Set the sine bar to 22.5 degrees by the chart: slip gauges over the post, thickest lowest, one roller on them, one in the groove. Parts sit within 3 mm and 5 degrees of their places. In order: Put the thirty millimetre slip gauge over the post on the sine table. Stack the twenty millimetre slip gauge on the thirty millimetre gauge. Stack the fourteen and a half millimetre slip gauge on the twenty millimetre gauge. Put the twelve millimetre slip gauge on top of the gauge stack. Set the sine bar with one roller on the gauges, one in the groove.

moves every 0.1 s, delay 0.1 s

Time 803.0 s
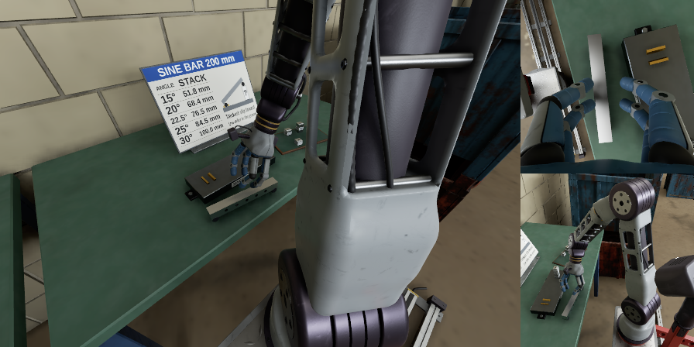C542 R489598352463591479449499586037t518473647i518527647m482527646r482473646e519472301

R500502494499495500500
hold
hold
hold
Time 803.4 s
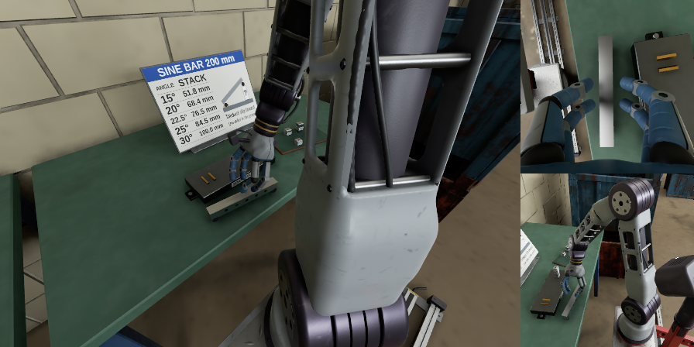C542 R489599350464591477445500584037t518473647i518527647m482527646r482473646e519472301

R500510500
R500520499500501500500
R501525499
R501523499
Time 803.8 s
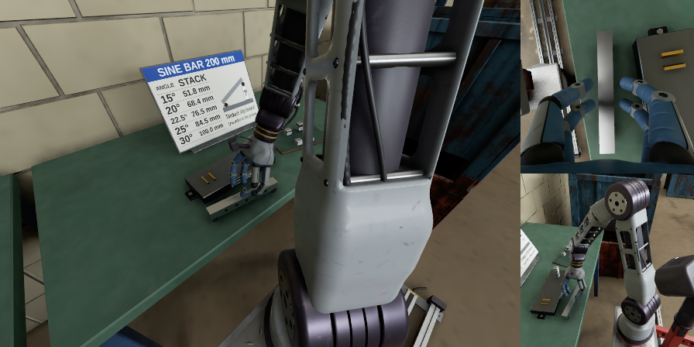C542 R489605350464590477446500584037t518473647i518527647m482527646r482473646e518474307

R500520501
R500516500
R500509500
hold
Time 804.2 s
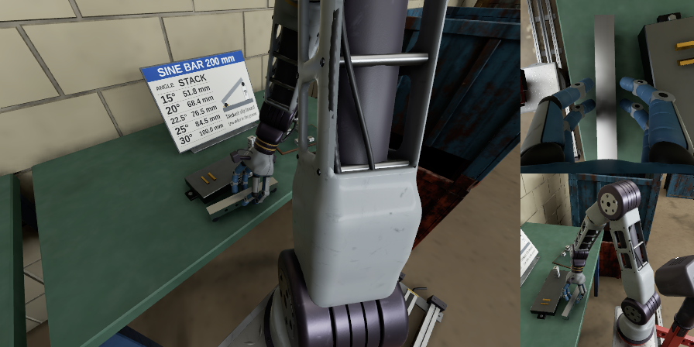C542 R489612350464590477446500584037t518473647i518527647m482527646r482473646e518476313

R500500500
hold
Rt500502500i500497500m500499500r500501500
R500501500t500506500i500494500m500495500r500504500
hold
R500501500t500506500i500494500m500495500r500504500
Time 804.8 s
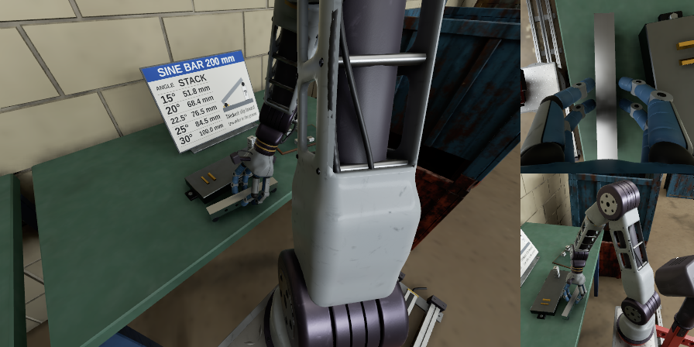C542 R489612350464590477446500584029t518477647i518522647m482524646r482475646e518477313

Rt500500499i500494499m500495500r500504500
Rt500500499i500494499m500496500r500504500
Ri500499499m500496500r500504500
Rm500495500r500499500
Rt500505499i500492498m500493498r500507498
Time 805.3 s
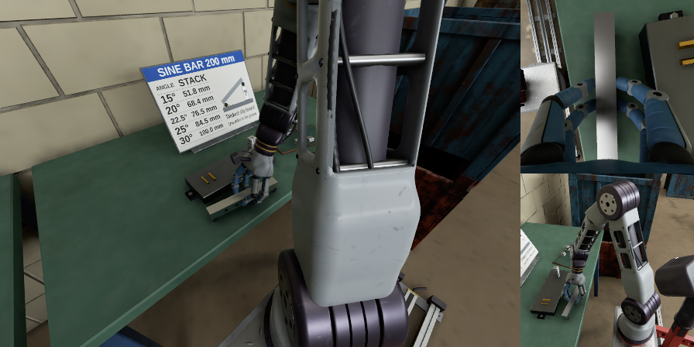C542 R489612350464591477446500584024t518478646i518518646m482518647r482478646e518477313

Rt500516494i500475490m500478490r500524490
Rt500527488i500462480m500464480r500538480
Rt500529485i500459475m500461476r500542476
Rr500541477
Rt500528486
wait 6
R500489501501500499500
R499478503502499497500
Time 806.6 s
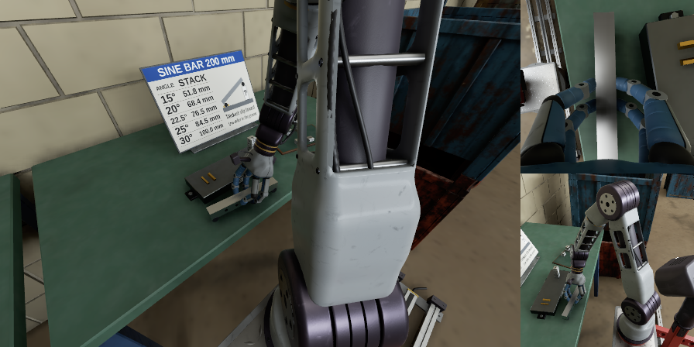C542 R489612350464591477446500584021t518480646i518517646m482517646r482480646e518476312

R497467507504498495500
R494463513505497494500
R491460524506496492500
R487465533507495490500
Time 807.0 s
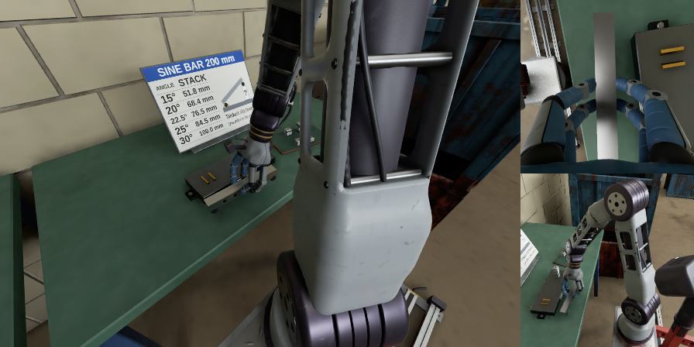C542 R487600354472594482443499582021t518480646i518517646m482517646r482480646e517472301

R483476539508495490500
R482486540508495490500
R484491537507496491500
R487493531506497493500
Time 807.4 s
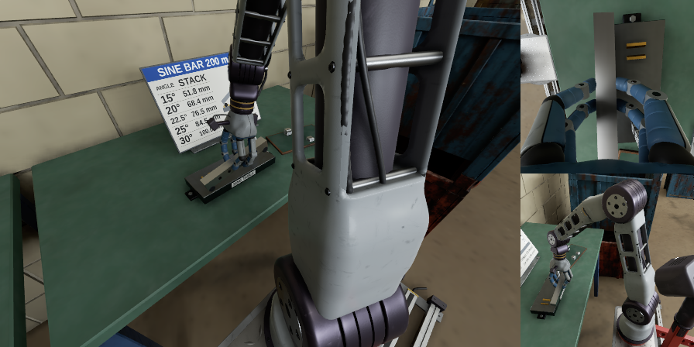C542 R481592371489599491437500578021t518480646i518517646m482517646r482480646e511474305

R490495523505497495500
R493495516504498496500
R497495508502499498500
R499495503
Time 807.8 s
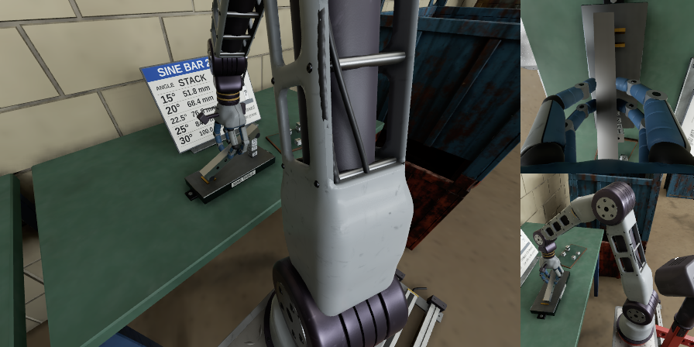C542 R478592380497600497434500575021t518480645i518517646m482517646r482480646e508476309

hold
hold
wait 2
R500497499
hold
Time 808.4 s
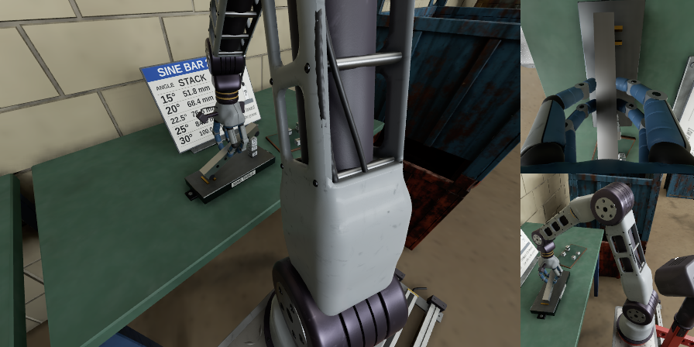C542 R477592380497600497434500575021t518480646i518517646m482517646r482480646e508476309

hold
hold
R496499505
R493502509500499500500
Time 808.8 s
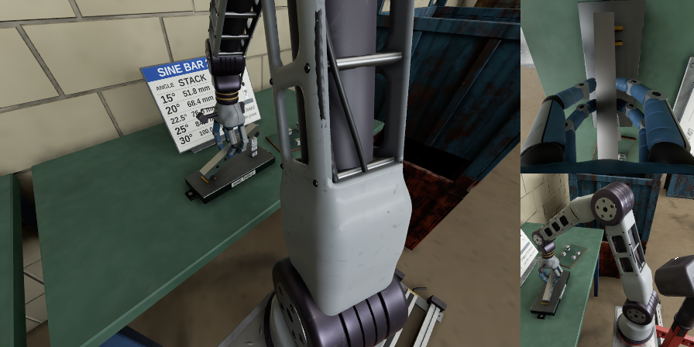C542 R477592381497600497434500575021t518480646i518517646m482517646r482480646e508476310

R494505507
R498505502
R500505500
R501504500
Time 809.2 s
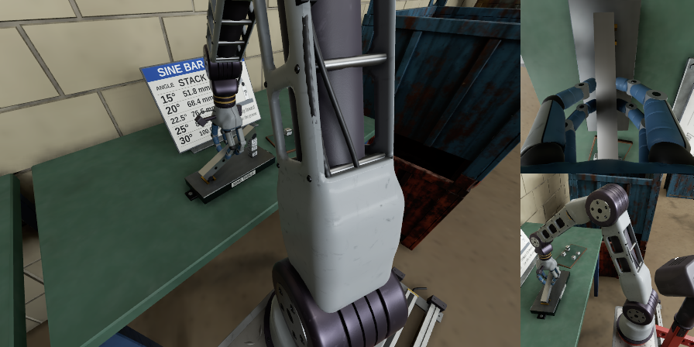C542 R475596383497600497433500575021t518480645i518517646m482517646r482480646e506478313

hold
R500501500
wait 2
R500505500t500519493i500472487m500473487r500528488
R500504500t500504499i500493498m500493498r500507498
Rt500499500i500500501m500500501r500500501
Ri500501500m500501500r500499500
hold
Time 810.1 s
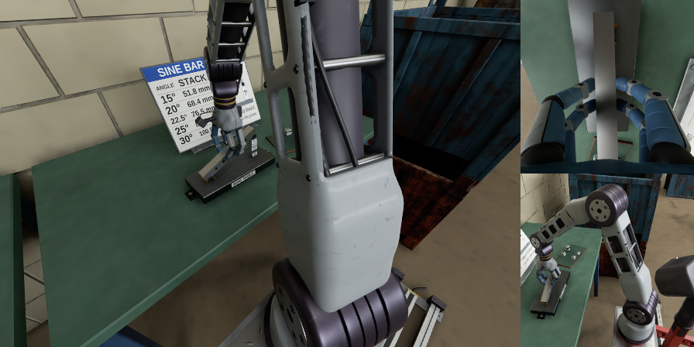C542 R475596383496600497433500575025t518478646i518518647m482519646r482478647e506478314

Rt500500499i500500499m500500499r500500499
Rt500497500i500503500m500503500r500498500
Rt500492500i500510500m500510500r500493500
Rt500492501i500511500m500511500r500493500
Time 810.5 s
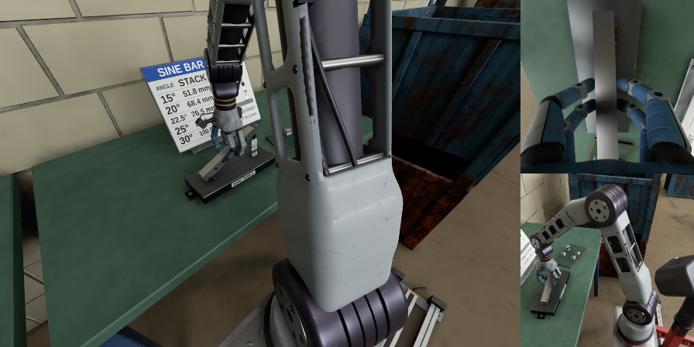C542 R475597383497600497434500575029t518476646i518521646m482521646r482477646e506478314

Rt500495501i500507500m500507500r500495500
Rt500500501
hold
R500498500t500498500i500503500m500503500r500497500
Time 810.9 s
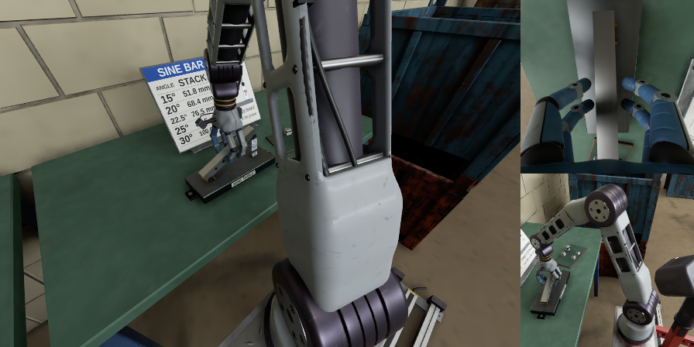C542 R475597383497600497434500575042t518471647i518529646m482529646r482471646e506478314

R500488500t500494500i500507500m500506500r500494500
R501476500t500491500i500510500m500509500r500491500
R502464498t500489500i500511500m500511500r500489500
R504458495i500509500r500491500
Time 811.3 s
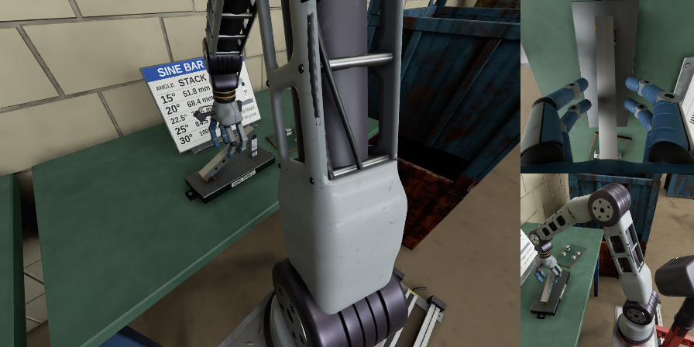C542 R476588382497600497434500575060t518462647i518538646m482537646r482463646e508476309

R509458490i500505500m500506500
R513463486
R512472487
R508481490
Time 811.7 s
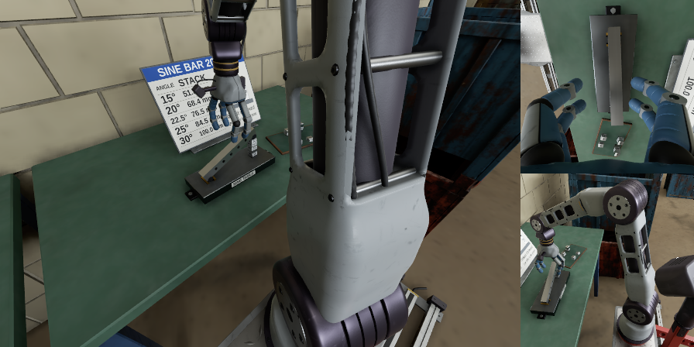C542 R480572378496600498434499575069t518457647i518542646m482543646r482457646e513472298

R504491495
hold
hold
hold
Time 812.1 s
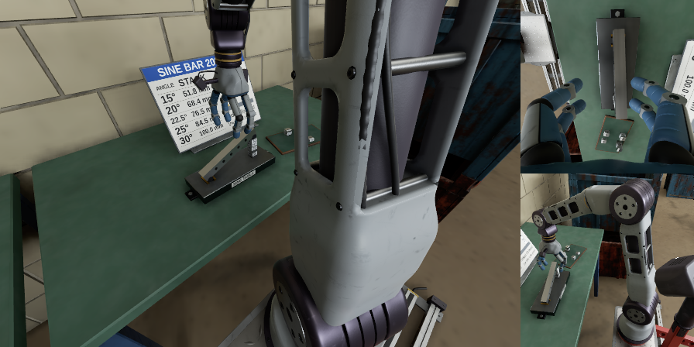C542 R481569376497600497434500575069t518457647i518542646m482543646r482457646e514471296

R500500500
hold
hold
hold
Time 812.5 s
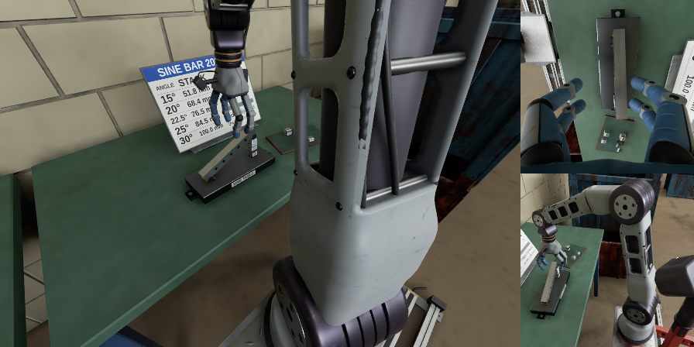C542 R481569376497600497434500575069t518457647i518542646m482543646r482457646e514471296

hold
hold
hold
hold
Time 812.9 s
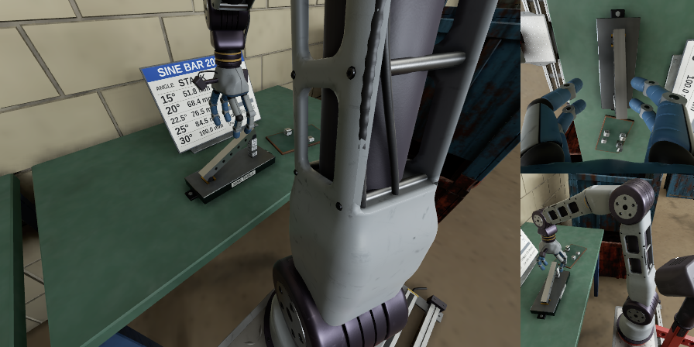C542 R481569376497600497434500575069t518457647i518542646m482543646r482457646e514471296

done
